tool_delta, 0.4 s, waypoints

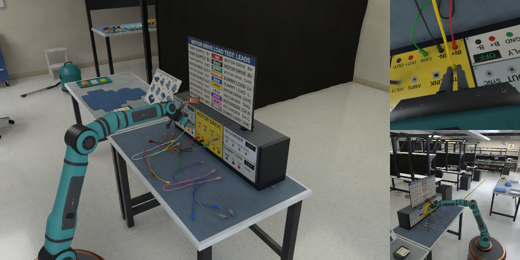R -39 900 1814, 61 70 38, -53 0 85, 11. Camera 1070, -1 46 89, 100 2 0

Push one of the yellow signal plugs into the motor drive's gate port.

R481500525500500500489
